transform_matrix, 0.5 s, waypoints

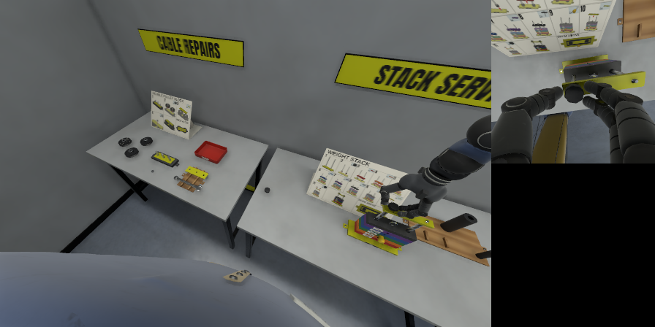R 648 -367 288, -1 0 -100, -22 -98 0, 36, tips 0 -30 177, 15 29 178, -15 29 178. Base. Camera 127 26 882, 59 29 -75, 43 -90 -1
matrix: 0.975 -0.221 -0.007 0.648 -0.221 -0.975 0.000 -0.367 -0.006 0.001 -1.000 0.288; gripper: 0.036; thumb: 0.000 -0.030 0.177; index: 0.015 0.029 0.178; middle: -0.015 0.029 0.178
base: 0.000 0.000 0.000

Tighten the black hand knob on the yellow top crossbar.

matrix: 0.739 0.673 -0.004 0.646 0.673 -0.739 0.002 -0.367 -0.002 -0.004 -1.000 0.288
